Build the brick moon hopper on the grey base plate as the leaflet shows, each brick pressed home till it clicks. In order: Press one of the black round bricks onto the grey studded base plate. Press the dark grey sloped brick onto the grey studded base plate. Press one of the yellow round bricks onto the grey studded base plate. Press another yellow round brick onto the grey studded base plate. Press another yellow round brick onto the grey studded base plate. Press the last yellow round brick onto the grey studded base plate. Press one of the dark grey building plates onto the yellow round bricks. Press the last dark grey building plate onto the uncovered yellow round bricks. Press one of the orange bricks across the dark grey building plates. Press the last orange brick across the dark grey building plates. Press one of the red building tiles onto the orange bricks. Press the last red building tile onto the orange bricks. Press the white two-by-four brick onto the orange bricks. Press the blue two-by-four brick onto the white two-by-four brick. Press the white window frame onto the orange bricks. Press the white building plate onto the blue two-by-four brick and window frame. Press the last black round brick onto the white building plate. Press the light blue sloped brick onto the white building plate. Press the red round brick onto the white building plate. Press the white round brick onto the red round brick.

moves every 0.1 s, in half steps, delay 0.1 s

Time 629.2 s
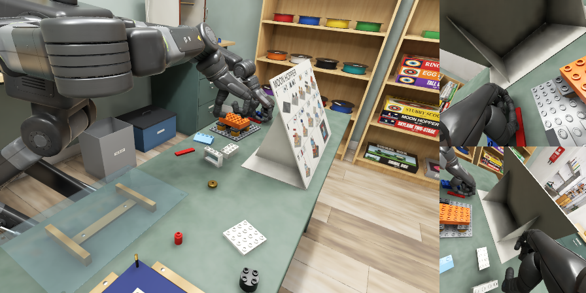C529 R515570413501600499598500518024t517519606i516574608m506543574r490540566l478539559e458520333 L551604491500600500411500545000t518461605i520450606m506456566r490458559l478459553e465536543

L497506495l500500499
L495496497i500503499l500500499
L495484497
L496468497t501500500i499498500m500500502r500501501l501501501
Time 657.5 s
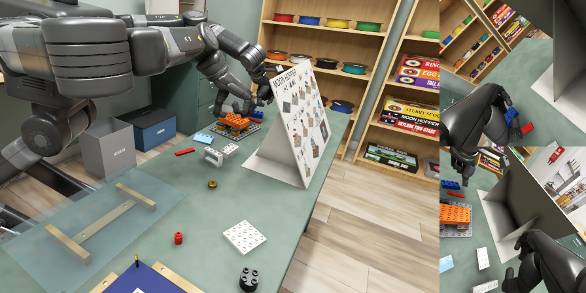C529 R515570413501600499598500518024t517519606i516574608m506543574r490540566l478539559e458520333 L552588494500600500432500426014t518474607i517432608m506457575r490460566l479461559e474521525

L496516497
L496510497
hold
hold
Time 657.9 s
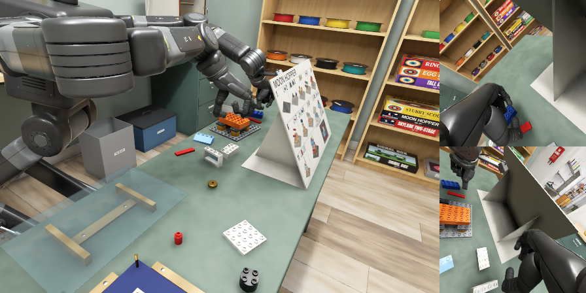C529 R515570413501600499598500518024t517519606i516574608m506543574r490540566l478539559e458520333 L552591494500600500433500425014t518474607i517432608m506457575r490460566l479461559e475523524

hold
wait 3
L496492499t500495500i501505500
L496484499500502500500
L495466497500510500500i501505500e497484505
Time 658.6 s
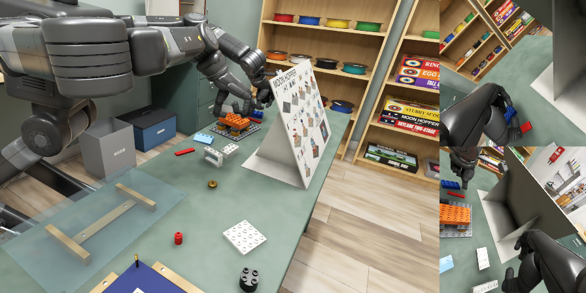C529 R515570413501600499598500518024t517519606i516574608m506543574r490540566l478539559e458520333 L552590494500600500433500426011t518471607i518435608m506457575r490460566l479461559e475523524

L492452498500520500500i501505500
L490452498500536500500t500499500i500505500
L486468499500550500500t500498500i500505500
L484486499500562500500t500497500i500505500
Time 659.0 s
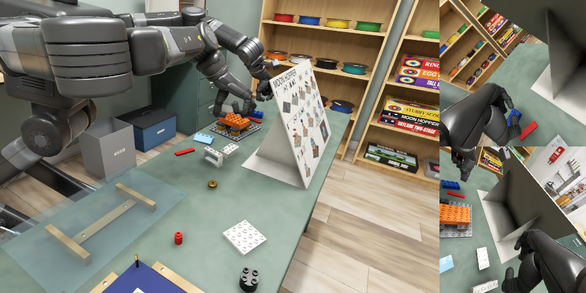C529 R515570413501600499598499518024t517519606i516574608m506543574r490540566l478539559e458520333 L551582494500600500421500439004t518468607i518441608m506457575r490460566l479461559e472518529

L484494499500566500500t500496500i501505500e470506557
L484500499500568500500t500496499i501506499e471508551
L482500498498568500500e472510548
L482500498498568500500t500497500
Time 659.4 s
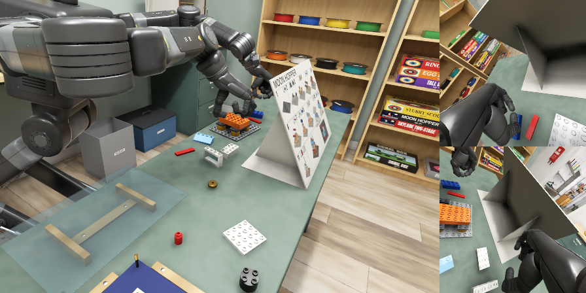C529 R515570413501600499598500518024t517519606i516574608m506543574r490540566l478539559e458520333 L548581494500600501402500481000t518464607i519447608m506457575r490460566l479461559e466517540

L482500498500566500500t500497500i500501500
L482502498500564500500
L484504497500560500500t500496500
L488514498500548500500t500498500
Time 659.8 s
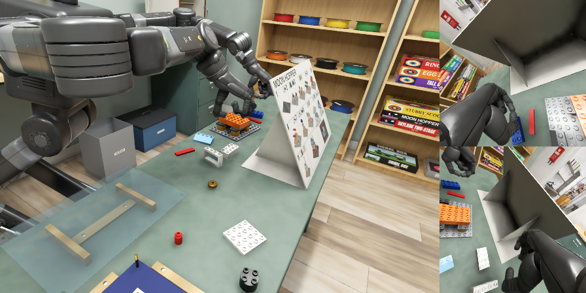C529 R515570413501600499598499518024t517519606i516574608m506543574r490540566l478539559e458520333 L545581494500600500403500525000t518461607i519448608m506457575r490460566l479461559e461519549

L490528498500534500500t500498498i500503498m500500499
L492548498500518500500t500498498m500500497r500500498l500499498e505528497
L494558499500508500500r500500497
L495550497m500500497l500500497
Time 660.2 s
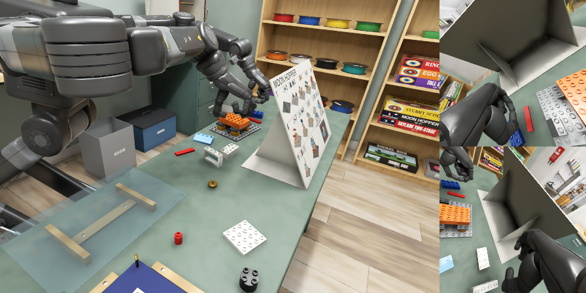C529 R515570413501600499598499518024t517519606i516574608m506543574r490540566l478539559e457520333 L544588494500600500411500545000t518460606i519449607m507457573r490460565l479461558e459523551

L495532497m500500497r500500497l500499498
L496514497m500500497r499499498l500499498
hold
Lr500499499
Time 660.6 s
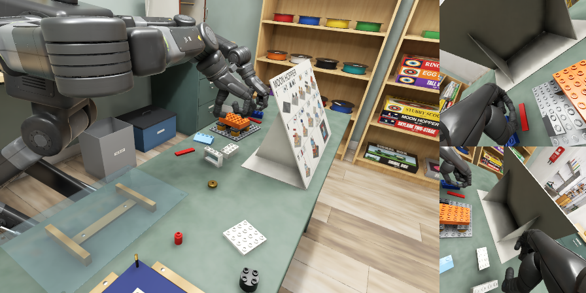C529 R515570413501600499598500518024t517519606i516574608m506543574r490540566l478539559e457520333 L544593494500600500411500545000t517460606i519449607m507456569r490459561l478460555e460526550

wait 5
L495514497
L495528497t500499499
L495540497
L496540497
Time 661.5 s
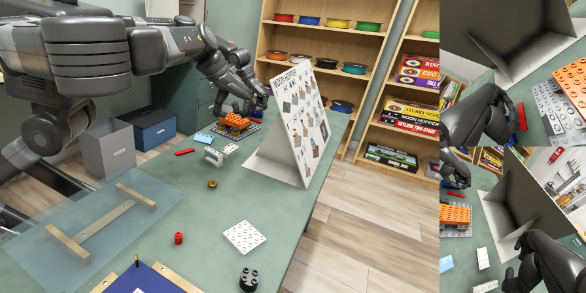C529 R515570413501600499598499518024t517519606i516574608m506543574r490540566l478539559e457520333 L544596494500600500411500545000t517461606i519449607m507456569r490459561l478460555e460528550

L496538497i500501499
L495530497
L495522497
L496518497
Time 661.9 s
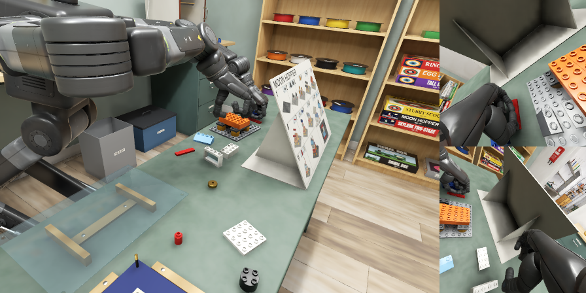C529 R515570413501600499598500518024t517519606i516574608m506543574r490540566l478539559e457520333 L544603494500600500411500545000t517461606i519449607m507457569r490459561l478460555e461531549

L503512495
L510510492t500497499i500502500e516508479
L523510484t501496499i501503500m500499498r500500498l500500499
L533510480l500500498
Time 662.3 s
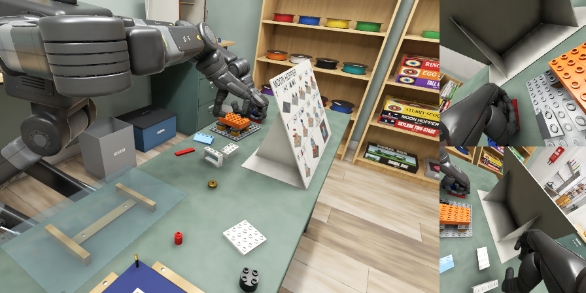C529 R515570413501600499598499518024t517519606i516574608m506543574r490540566l478539559e457520333 L545604493500600499411501545000t517461605i520450606m507457569r490459561l478460555e462532548

L530510481m500500497r500499498l500499498
L519510485m500500498r499499498
hold
L499506496l501500499
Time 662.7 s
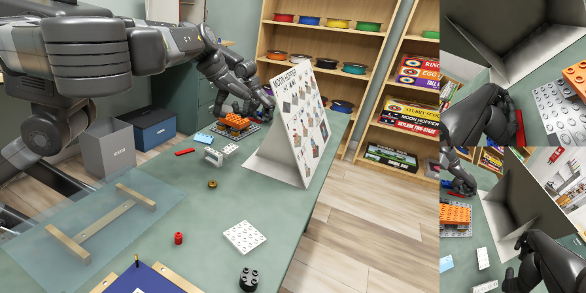C529 R515570413501600499598500518024t517519606i516574608m506543574r490540566l478539559e458520333 L552604490500600500411500545000t518461605i521451607m507456565r490458558l478459553e466533542

L495496497m500500499
L495484497
L495468497t500500499i499498500m500500502r500500502l501500501
L496456497t500507501i498490501m500500506r500501505l501501504
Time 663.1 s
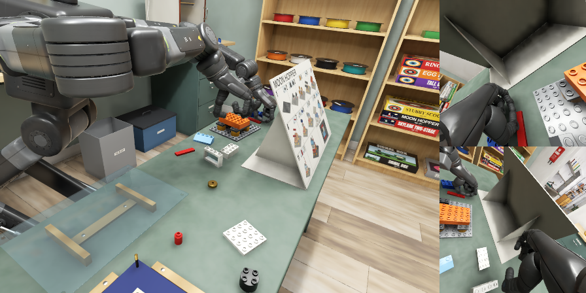C529 R515570413500600499598500518024t517519606i516574608m506543574r490540566l478539559e458520333 L552604490500600500411500545000t518461606i520450607m507456564r490458558l478459552e466533542

L495468495t500510501i498484501m500502508r500501504l501502506
Lt500511501i498485500m499500507r501503504
Lr500502504l500501504
Lm500499502r500501503l500500502
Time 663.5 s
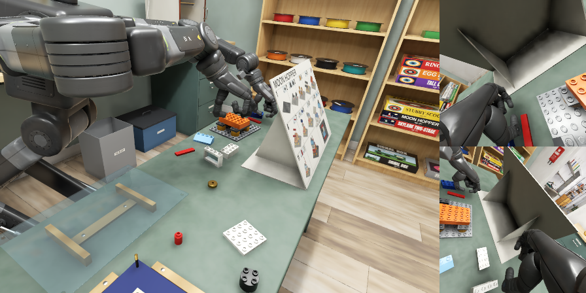C529 R515570413501600499598499518024t517519606i516574608m506543574r490540566l478539559e457520333 L552598490500600500411500545009t517470607i518436608m506457572r490459562l479461558e466530542

hold
L496496499r500499501
L496488497
L496474497500494500500
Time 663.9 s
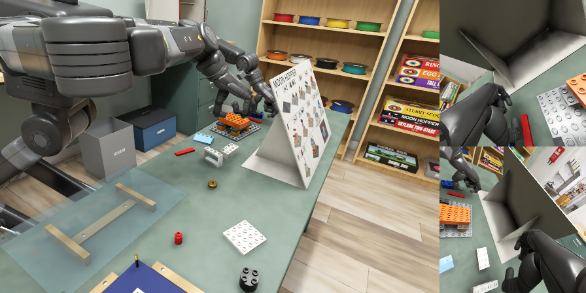C529 R515570413501600499598500518024t517519606i516574608m506543574r490540566l478539559e457520333 L552597490500600500411500545014t518473607i518432607m506456574r490460566l479461560e466530542

L495458497500486500500e503478496
L494452499500472500500
L495460497500458500500
L495478497502444500500
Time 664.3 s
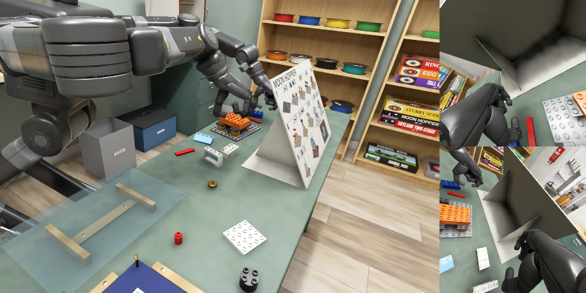C529 R515570413501600499598500518024t517519606i516574608m506543574r490540566l478539559e458520333 L552589490500600499406500533014t518473607i518432607m506456574r490460566l479461560e465525543

L495490497502436500500
L495498497500434500500e521492465
L495500497500432500500
L495500497500432500500
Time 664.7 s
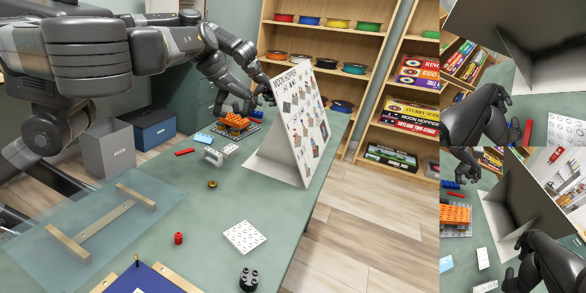C529 R515570413501600499598500518024t517519606i516574608m506543574r490540566l478539559e457520333 L552587490500600500401500490014t518473607i518432607m506456574r490460566l479461560e467520539

L495500497500432500500
L495502497500432500500e528504442
L496502497502436500500
L496500497502446500500
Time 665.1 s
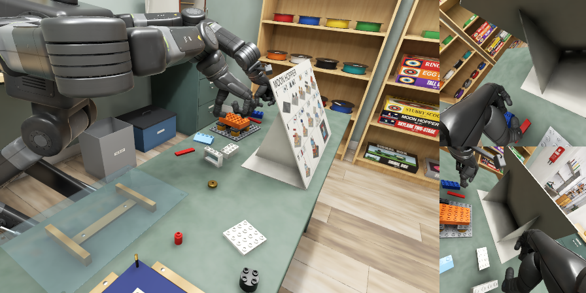C529 R515570413501600499598499518024t517519606i516574608m506543574r490540566l478539559e458520333 L552587490500600500416500446014t518473607i518432607m506456574r490460566l479461560e472519530

L495504497500458500500
L496508499500474500500
L496518499
L496522497
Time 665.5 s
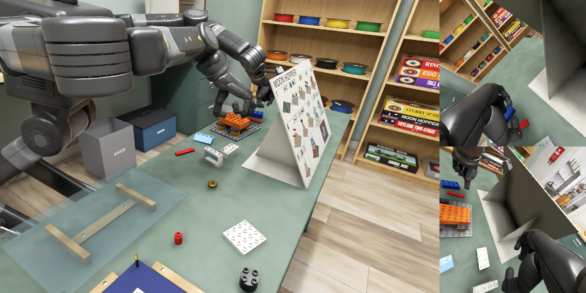C529 R515570413501600499598500518024t517519606i516574608m506543574r490540566l478539559e458520333 L551588490500600500433500426014t518473607i518432607m506456574r490460566l479461560e475520523

L496516497
L498508498
hold
hold
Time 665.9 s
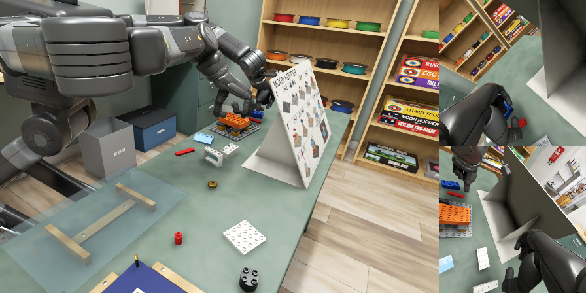C529 R515570413501600499598500518024t517519606i516574608m506543574r490540566l478539559e458520333 L551591490500600500433500426014t518473607i518432607m506456574r490460566l479461560e476522522

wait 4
L496494499t500495500i500505501
L496484499
L494466499500508500500i500505500
L492452500500520500500i501506500e492478521
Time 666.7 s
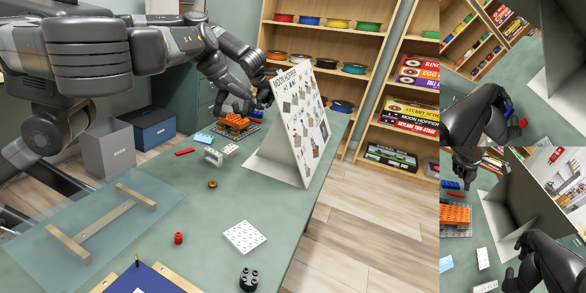C529 R515570413501600499598500518024t517519606i516574608m506543574r490540566l478539559e457520333 L551589490500600500432500426008t518469607i518436608m506456574r490460566l479461560e475521522

L489454502500536500500i501506500e482474539
L487468504500550500500t500499500i501505500e475482552
L485486505500562500500t500497500i501506500
L485496505500566500500t500496500i500506500
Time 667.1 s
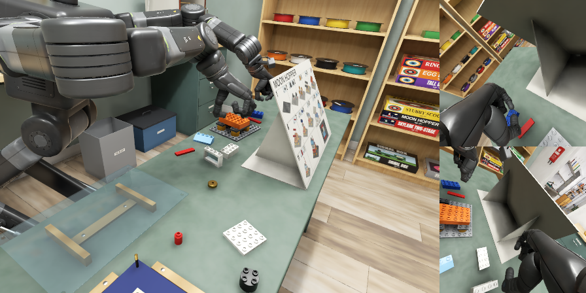C529 R515570413501600499598500518024t517519606i516574608m506543574r490540566l478539559e458520333 L550581491500600500415500447003t518468607i519443608m506456574r490460566l479461560e472516529

L483500505500568500500i500506499
L483500505500568500500t500497499
L483500505500568500500t500497499e470512547
L485502505500568500500t500497500e474514540
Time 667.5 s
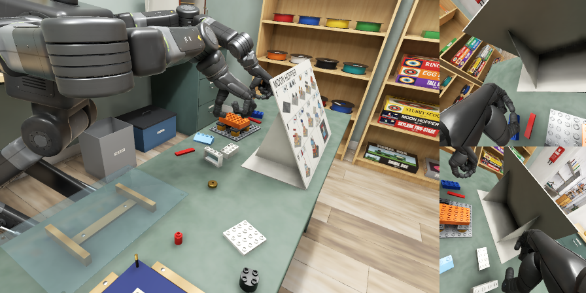C529 R515570413501600499598500518024t517519606i516574608m506543574r490540566l478539559e458520333 L547581492500600500400500492000t518463606i519449608m507456574r490460566l479461560e465517542

L485500505498566500500t500496500e477520534
L485504505498560500500t500496500e485528526
L487512504500548498500t500495500e491524515
L490530500500534498500t500498499i500503499m500500499r500500499l500500499
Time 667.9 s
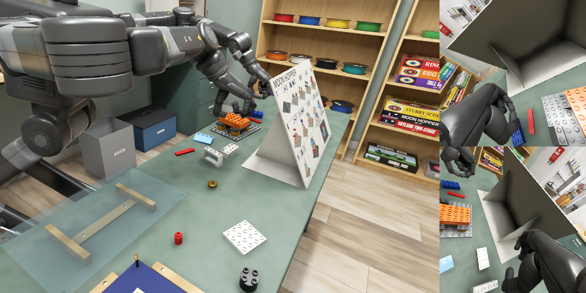C529 R515570413501600499598499518024t517519606i516574608m506543574r490540566l478539559e457520333 L545581494500600500406500535000t517460607i519448608m507456574r490460566l479461560e460519549

L492546498500518500500i501503498m500500497r500500497l500500498
L494560499l500500497
L495550497t501498498m500500497r500500497
L496532497m500500497r500499498l500499498
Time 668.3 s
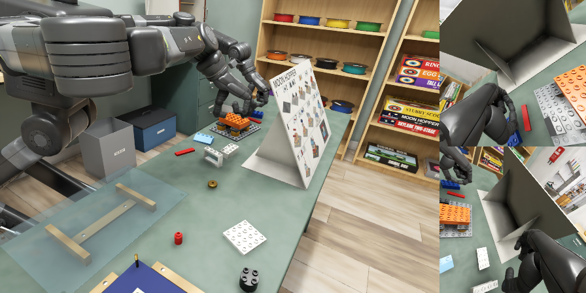C529 R515570413501600499598500518024t517519606i516574608m506543574r490540566l478539559e457520333 L544591494500600500411500545000t517460607i520449608m507456572r490460563l479461557e460524550

Lr500499498l500499498
Lt500498499m500500498
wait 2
Li500502499
hold
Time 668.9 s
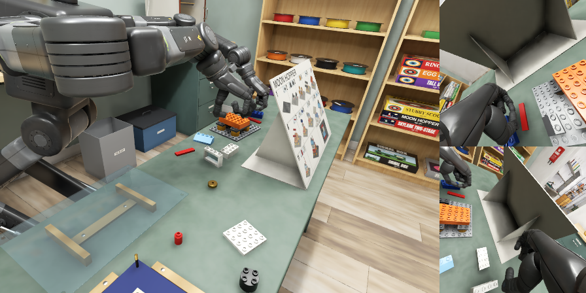C529 R515570413501600499598500518024t517519606i516574608m506543574r490540566l478539559e457520333 L544593494500600500411500545000t518460606i520449607m507456568r490459561l478460555e460526550

hold
L495514497
L496528497
L496542497
L496542497t500499499i500501499
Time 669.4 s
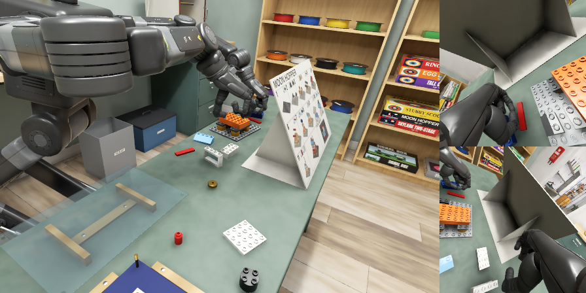C529 R515570413501600499598499518024t517519606i516574608m506543574r490540566l478539559e457520333 L544597494500600500411500545000t518460606i519449608m507456568r490459561l478460555e460527550

L495538497
L495528497
L495522497e508512491
L496518497
